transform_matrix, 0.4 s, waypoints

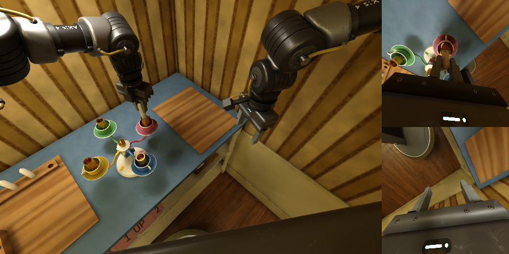R 411 -235 1080, 0 0 -100, 97 24 0, 70. L 606 101 1031, 2 0 -100, -50 -87 -1, 19. Base. Camera 124 -12 1529, 59 -9 -80, -16 -99 0
right matrix: -0.236 0.972 0.002 0.411 0.972 0.236 0.001 -0.235 0.001 0.002 -1.000 1.080; gripper: 0.070
left matrix: 0.866 -0.499 0.021 0.606 -0.499 -0.867 -0.002 0.101 0.019 -0.009 -1.000 1.031; gripper: 0.019
base: 0.000 0.000 0.000

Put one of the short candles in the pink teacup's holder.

right matrix: -0.236 0.972 0.002 0.410 0.972 0.236 0.001 -0.234 0.000 0.002 -1.000 1.080
left matrix: 0.866 -0.499 0.023 0.606 -0.499 -0.867 -0.003 0.101 0.022 -0.009 -1.000 1.010; gripper: 0.000
